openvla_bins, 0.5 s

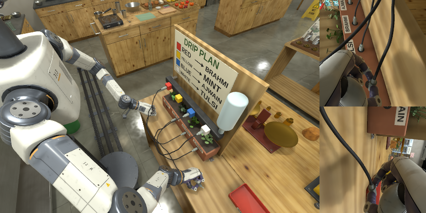R 202 393 742, 62 77 16, 64 -61 46, 3, tips 18 34 106, 19 58 108, 7 45 63, -10 42 56, -22 42 51. L -42 29 1055, 56 -4 83, -73 -50 47, 3, tips 18 -33 106, 18 -58 108, 7 -46 63, -10 -44 55, -22 -42 51. Base. Camera 885, -5 -64 -77

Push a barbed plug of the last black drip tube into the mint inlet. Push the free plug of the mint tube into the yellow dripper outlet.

60 83 108 125 98 91 0 129 135 123 129 121 123 128 128 128 128 128 128 128 128 128 128 128 128 128 128 128 0 128 128 128 128 128 128 128 128 128 128 128 128 128 128 128 128 128 128
